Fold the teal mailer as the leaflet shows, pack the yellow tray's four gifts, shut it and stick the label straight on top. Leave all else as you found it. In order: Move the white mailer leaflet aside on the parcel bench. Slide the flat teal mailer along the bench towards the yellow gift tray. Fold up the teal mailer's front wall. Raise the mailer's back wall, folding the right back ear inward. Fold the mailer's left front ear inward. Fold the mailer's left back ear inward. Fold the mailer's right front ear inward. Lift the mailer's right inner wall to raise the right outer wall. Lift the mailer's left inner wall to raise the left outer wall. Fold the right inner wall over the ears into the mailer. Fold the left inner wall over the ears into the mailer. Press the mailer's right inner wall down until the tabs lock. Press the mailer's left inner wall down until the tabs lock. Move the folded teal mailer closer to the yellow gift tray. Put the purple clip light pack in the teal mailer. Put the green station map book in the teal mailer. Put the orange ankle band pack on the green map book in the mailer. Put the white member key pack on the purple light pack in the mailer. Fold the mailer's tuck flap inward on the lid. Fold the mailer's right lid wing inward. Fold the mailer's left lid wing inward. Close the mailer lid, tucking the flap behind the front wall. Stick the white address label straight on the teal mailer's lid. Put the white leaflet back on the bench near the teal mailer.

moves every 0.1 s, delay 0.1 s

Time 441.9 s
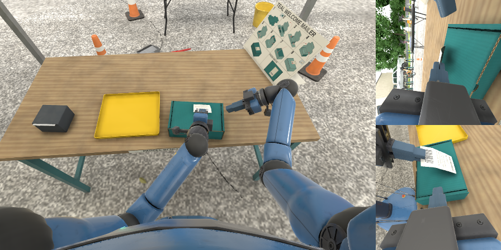C558 R544659368419559505506500600000e570639290 L517656364515542589498591458000e458652253 E500557

L500511496
R489502505500500495500 L500511495
R470507514499500487500 L500510495
R458511519499500482500 L499511495
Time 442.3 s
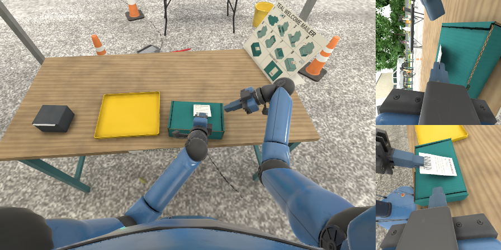C558 R540660370423563505506500600000e568639290 L517661362515542589497591458000e457653251 E500557

R456513519499499481500 L498512495
R462515515499500484500 L499512495
R470516510500500488500 L500511495
R481517505500500492500 L501508496
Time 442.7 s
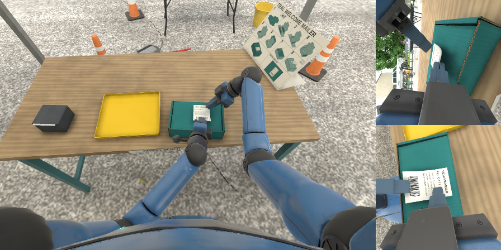C558 R523666377442581503505500600000e558635297 L517666360515542589498591458000e456653249 E500557

R491514502500500495500 L501504498
R497509500 L501501500500500500513
R499506500
hold
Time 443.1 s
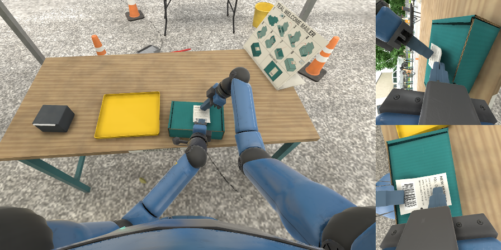C558 R518670379447585503505500600000e553635299 L517668360515542590498591458000e455653249 E500557

hold
hold
hold
hold
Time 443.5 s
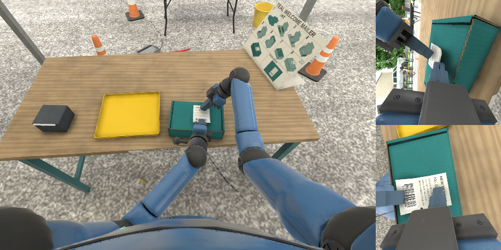C558 R518670378447585503505500600000e553635299 L517668360514542590498591458004e455653249 E500557

hold
hold
L499500501
hold
hold
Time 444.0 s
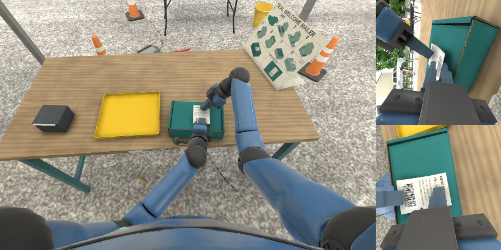C558 R518670379447585503505500600000e553635299 L517668360515542590498591458013e455653249 E500557

hold
L499499493
L498497485
L494495483500501500500
R499504499 L489493483500502500527
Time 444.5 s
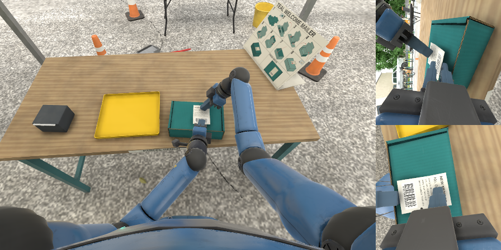C558 R518670379447585503505500600000e553635299 L517667356515542589498591458013e453653247 E500557

R498498492 L478490486500505500500
R498493483 L466488491500508500500
R499494481 L457486494500510500500
R499501482 L453484495500510500500
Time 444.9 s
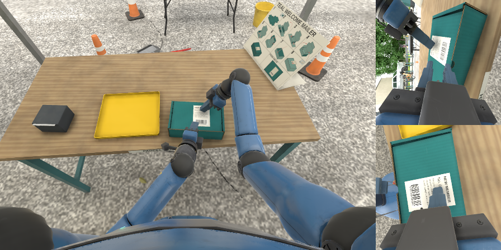C558 R518669374447585503505500600000e553637294 L507663349522542588494590458033e444653236 E500557

R499507488 L453483496500510500500
R500510495 L456484498500510500500
R501508498 L473490499501507500500
R501506498 L491497500
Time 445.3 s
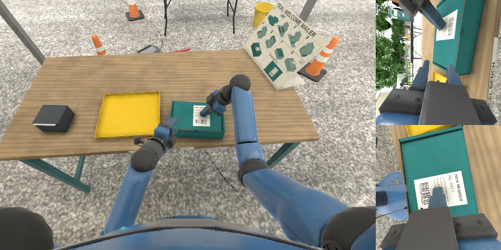C558 R518671370447585503505499600000e553640291 L486656348535543583488590459040e444652225 E500557

R500500490
R500493481
R499493479
R499500480
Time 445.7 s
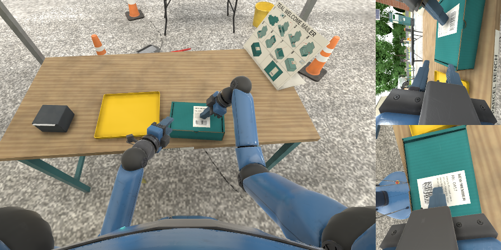C558 R518669365447585503505500600000e553642286 L484655347537542583487591460040e444652223 E500557

R499508486
R499512493
R500508499
R501505500499500501500
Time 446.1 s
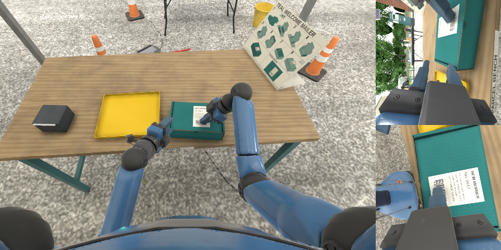C558 R517671360447585503505499600000e554645282 L484655348537542583487591460040e444652224 E500557

R511491504499500507500
R525474509500500514540
R541468513501500517500
R552475512501500516500
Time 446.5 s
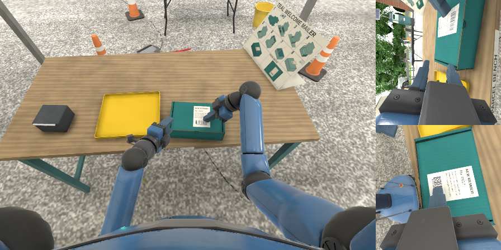C558 R523665361438578503505500600000e558644283 L484655347537542583487591460040e445652223 E500557

R558481511501500516500
R558485512501500515500
R537491508500500509500
R512497502
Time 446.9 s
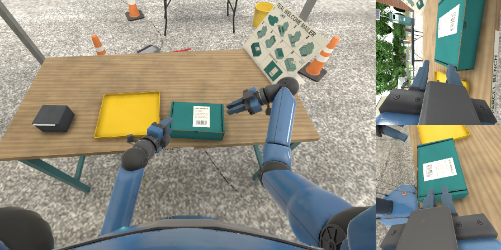C558 R547656367420560504505500600025e571639290 L484655347537542583487591460040e444652224 E500557

hold
hold
hold
hold
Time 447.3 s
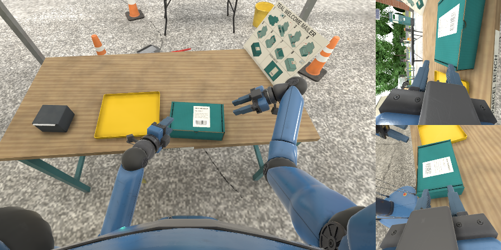C558 R550656367419559504505500600040e573638291 L484655347537542583487591460040e444652224 E500557

hold
hold
hold
R500499500
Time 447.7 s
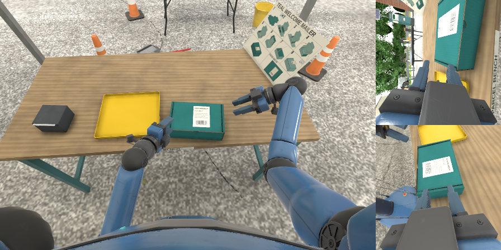C558 R550656367419559504505500600040e573638291 L484655347537542583487591460040e444652224 E500557

L500499499
hold
hold
R508493506488512506504 L471493500498500501520
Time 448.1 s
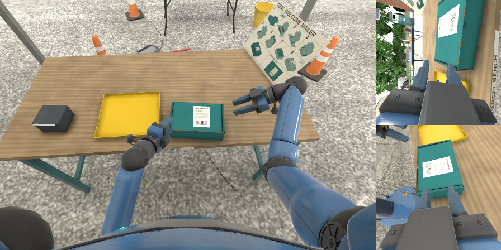C558 R550656367419559504505500600040e573638291 L484655347537542583487591460040e444652224 E500557

R516487512476525513500 L442487499495500502500
R520484513471528516500 L433484497495500502500
R520484513470526516500 L434483496497501501500
R519485514470525516500 L434483494
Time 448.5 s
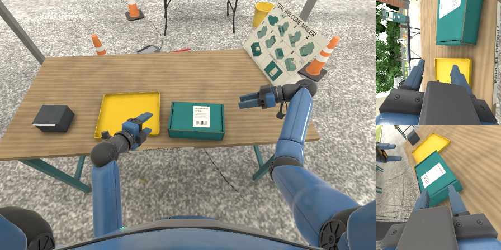C558 R557650372412546514534538586044e577636292 L460649346537547580485588455060e450652225 E500557

R519486514469525516500 L433484492501500499500
R519485513469525517500 L433483489504499498500
R520485513469524517500 L438484487505499499500
R520485513469523517500 L463491491504499500500
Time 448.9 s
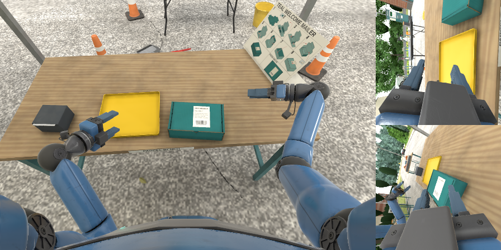C558 R566644378411534530544580541044e581635291 L431642341538544582487590458060e452653236 E500557

R522485513469524517500 L488497498
R523485512469524518500 L499499500500500500500
R524486512469524518500
R523486513469524519500
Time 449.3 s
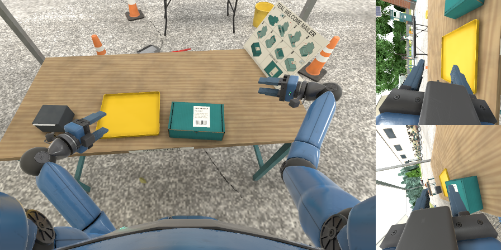C558 R576637384416529547524596484044e584635290 L425640340538542583487591460060e450654239 E500557

R523485512470524519500
R524484512471524519500
R524485512471524520500
R524486512471525521500
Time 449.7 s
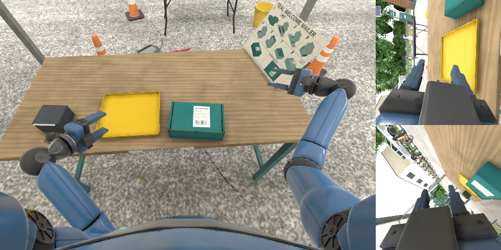C558 R587630390428532562483578440044e587634289 L425640340538542583487591460060e450654239 E500557

R524486512471525521500
R524485512471524521500
R523486512472524522500
R522487512473525522500
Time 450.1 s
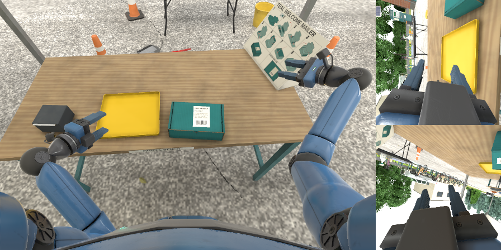C558 R598624396442541570439534429044e590631292 L425640340538542583487591460060e450654239 E500557

R523487512473525522500
R522486511473525522500
R522486510473525522500
R522487510474526522500
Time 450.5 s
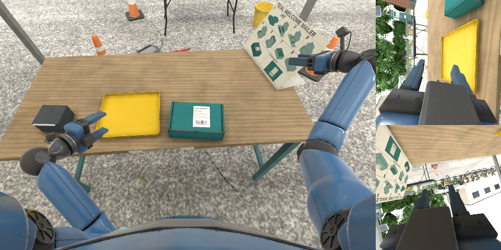C558 R608618401453553571412483455044e594623299 L425640340538542583487591460060e450654239 E500557

R521487509476525520500
R513492506485516512500
R504497502
hold
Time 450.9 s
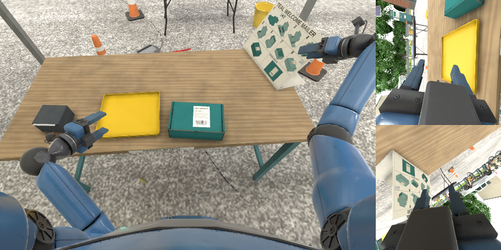C558 R615614404460563567412454490044e598613305 L425640340538542583487591460060e450654239 E500557

R499499499500500500500
hold
R500500500
hold
B502495502
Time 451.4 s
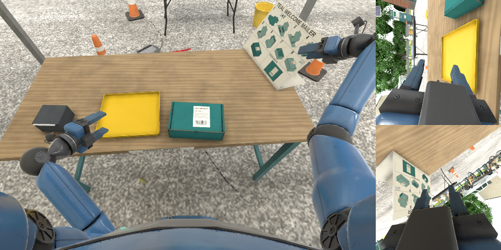C558 R615614404460563567412454491044e598613306 L425640340538542583487591460060e450654239 E500557

B506487505
B510478509
B514470512
B519462515
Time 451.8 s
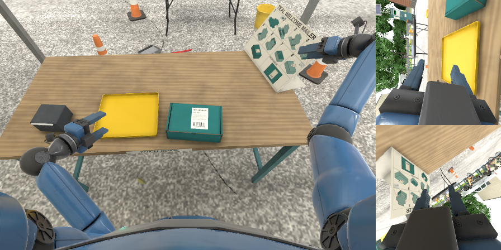C558 R615613404460563567412454490044e598613305 L426641340538542583487591460060e450654239 E500557

B522455518
B524450521
B526446523
B528443523
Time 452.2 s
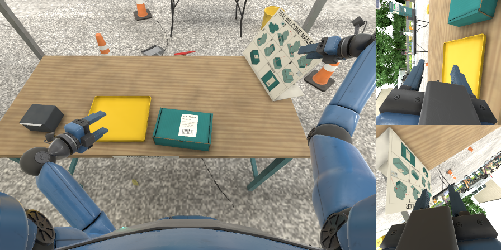C558 R615614404460563567412454491044e596613303 L425640340538542583487591460060e448654238 E500557

B529442524
B530441525
B529442524
B528444523
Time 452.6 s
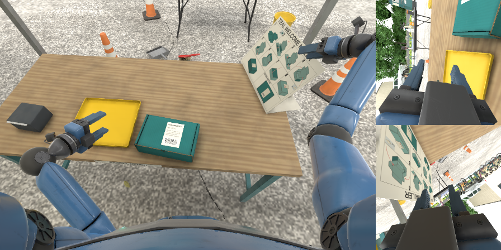C558 R615614404460563567412454490044e596613303 L425640340538542583487591460060e447654238 E500557

L499500500 B526447522
B523452520
B520458517
B517465515
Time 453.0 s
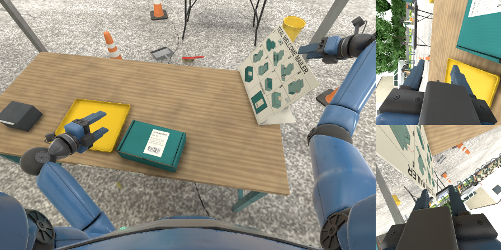C558 R614614404460563567412454491044e596613303 L425640340538542583487591460060e447654238 E500557

B514472512
B509480508
B505488504
hold
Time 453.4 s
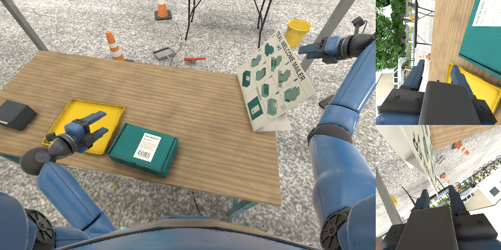C558 R614615404460563566412453491044e597613304 L425640340538542583487591460060e449654238 E500557

hold
hold
hold
hold
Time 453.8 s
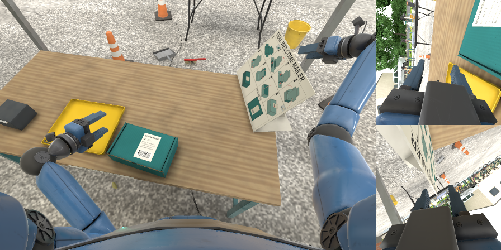C558 R615614404460563567412454490044e599613306 L425640340538542583487591460060e451654240 E500557

hold
R501500500
hold
hold
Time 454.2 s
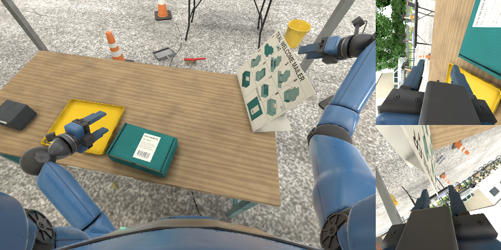C558 R615614404460563567412454491044e598613305 L425640340538542583487591460060e450654239 E500557

hold
R501511501497500501500
R502523502494501502500
R499524505495501502500
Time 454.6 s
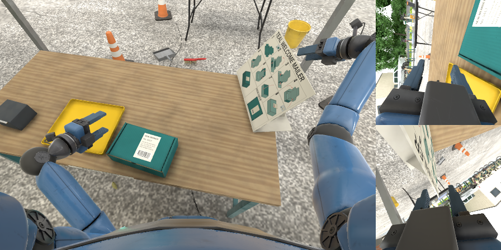C558 R615617404459565565412452492044e599612306 L425640340538542583487591460060e450654239 E500557

R496521508497501501500
R494517510
R492514511499500500500
R492511511
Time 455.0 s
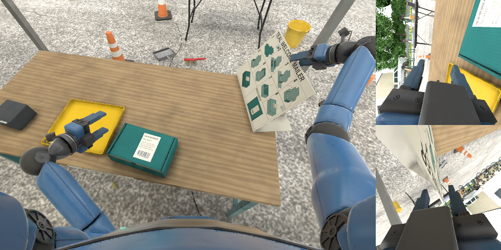C558 R613626408459567562413451495044e597612307 L425640340538542583487591460060e450654239 E500557

R494510510500500500460
R497507506500500500460
R499503502500500500460
hold
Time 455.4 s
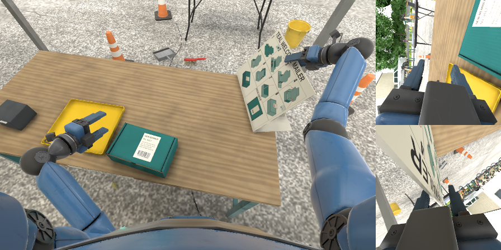C558 R611630412459567562413451495044e596611309 L425640340538542583487591460060e450654239 E500557

hold
R499499500500500500468
hold
hold
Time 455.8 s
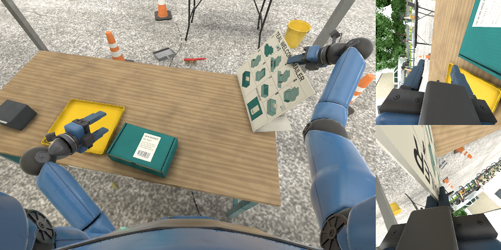C558 R611630412459567562413451495007e595611309 L425640340538542583487591460060e450654239 E500557

R500500500
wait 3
R498486500
R495473499501499499500
R486469498503495498500
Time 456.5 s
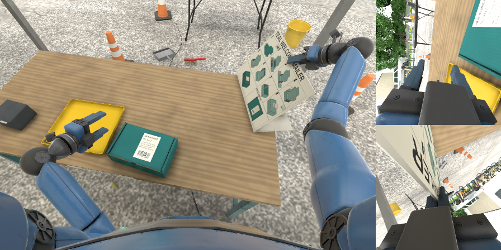C558 R610628412459567562413451495007e595610309 L425640340538542583487591460060e450654239 E500557

R474472496504491497500
R460478495505487497500
R447485494505484497500
R439490494505484498500
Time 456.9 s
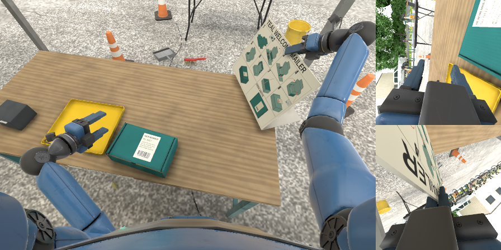C558 R599617410454566559412456482007e592610311 L425640340538542583487591460060e450654239 E500557

R436493493504484499500
R435494492503484501500
R435493491502484503500
R436494490501483504500
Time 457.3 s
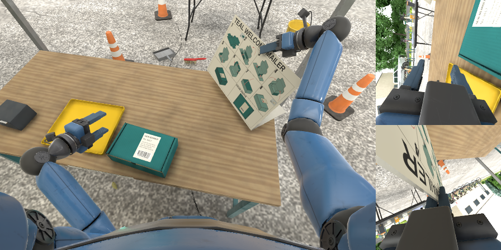C558 R571614407442564550419460458007e581615312 L425641340538542583487591460060e450654239 E500557

R436495489501482504500
R436497489500482503500
R436498489499481502500
R437501488498479501500
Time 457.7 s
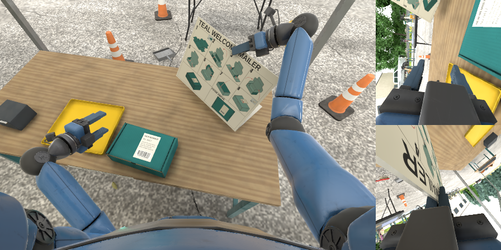C558 R542612403428561533435457437007e571615315 L425640340538542583487591460060e450654239 E500557

R438504488498478500500
R439507486497477498500
R441509483496477496500
R443510479495477495500
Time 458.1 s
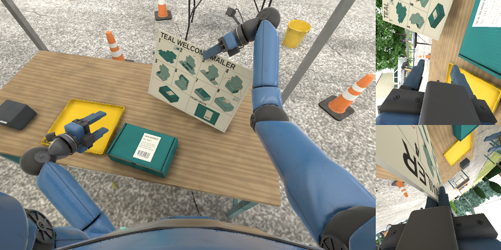C558 R514615397422563504460455421007e558608321 L425640340538542583487591460060e450654239 E500557

R448510477495479496500
R469506485497488498500
R491501495
R502498499500500500500
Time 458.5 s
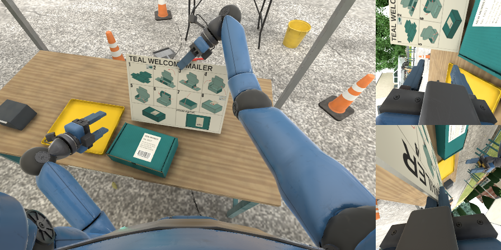C558 R493619388429567477481451415007e546599325 L425641340538542583487591460060e451654239 E500557

hold
R501500500
R500506500
R500512500
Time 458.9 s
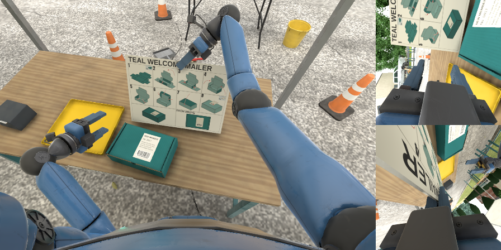C558 R493619388429567478481451415007e544599325 L425640340538542583487591460060e450654239 E500557

R500515500
R501516500
R501515499
R500513499499500500537
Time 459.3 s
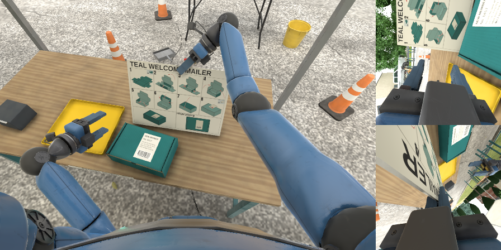C558 R493626389429567478481451415007e545601324 L425641340538542583487591460060e450654239 E500557

R500509499
R500505499500500500500
hold
hold
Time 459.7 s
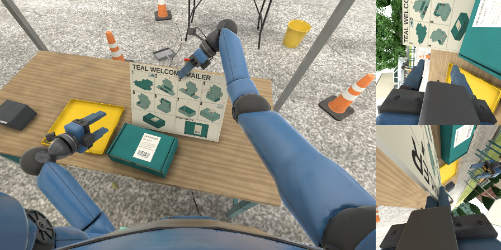C558 R493630389429567477481451415007e545602323 L425640340538542583487591460060e450654239 E500557

hold
hold
hold
hold
R510490503
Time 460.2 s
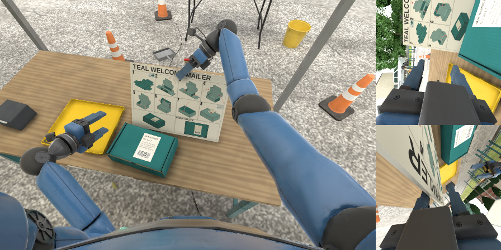C558 R493630389429567477481451415044e545602323 L425640340538542583487591460060e450654239 E500557

R519481506
R523478507
R523479506
R523478507
